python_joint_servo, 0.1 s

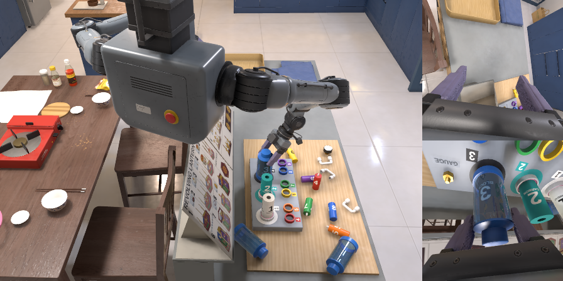R joints 68 39 -113 79 -55 25 -8, 364 -213 161, -42 39 -82, -68 -73 0, 67. L joints 70 58 -69 102 -55 -14 -46, 614 247 459, 55 -33 -76, 5 -90 43, 94. Torso joints 666. Base. Camera -820 -551 1304, 68 34 -65, 43 -90 -2
right.servo_j([1.189, 0.685, -1.978, 1.372, -0.959, 0.434, -0.142])
right.gripper.move(0.067)
left.servo_j([1.228, 1.019, -1.203, 1.777, -0.964, -0.244, -0.797])
left.gripper.move(0.094)
torso.move(0.666)
base.move(0.000, 0.000, 0.000)

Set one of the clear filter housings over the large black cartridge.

right.servo_j([1.189, 0.682, -1.979, 1.369, -0.960, 0.435, -0.142])
right.gripper.move(0.078)
